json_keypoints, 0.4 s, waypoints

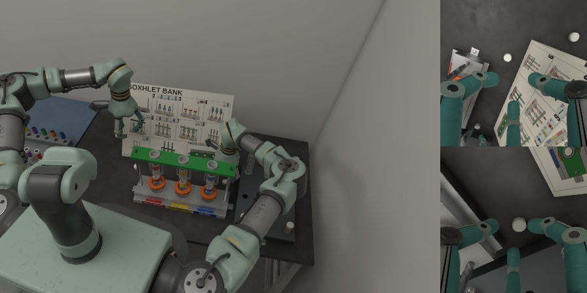R 575 -128 59, 0 1 -100, 64 -77 0, 44, tips 0 -30 146, 26 15 146, -26 15 146. L 523 235 201, -1 -1 -100, 43 90 -1, 44, tips 0 30 146, 26 -15 146, -26 -15 147. Base. Camera -136 -253 1008, 66 14 -74, 32 -94 10
{"right": {"points": [574.3, -128.7, 178.9, 554.4, -103.5, 59.0, 595.0, -152.4, 58.8], "thumb": [0.0, -30.2, 146.2], "index": [25.9, 14.5, 146.2], "middle": [-25.6, 14.5, 146.1]}, "left": {"points": [524.3, 235.7, 320.8, 537.0, 263.8, 200.6, 509.8, 206.3, 201.1], "thumb": [0.0, 29.8, 146.3], "index": [26.0, -14.9, 146.2], "middle": [-25.5, -14.8, 146.7]}, "base": [0.0, 0.0, 0.000]}

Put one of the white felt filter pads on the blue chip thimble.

{"right": {"points": [574.2, -128.8, 178.9, 554.4, -103.6, 59.0, 594.9, -152.4, 58.8], "thumb": [0.0, -30.3, 146.2], "index": [25.2, 14.7, 146.1], "middle": [-25.7, 14.5, 146.1]}, "left": {"points": [526.5, 241.6, 300.0, 536.5, 270.9, 179.8, 514.6, 211.0, 180.3], "thumb": [0.0, 30.2, 147.1], "index": [25.3, -14.1, 146.2], "middle": [-25.6, -14.9, 146.8]}, "base": [0.0, 0.1, 0.000]}
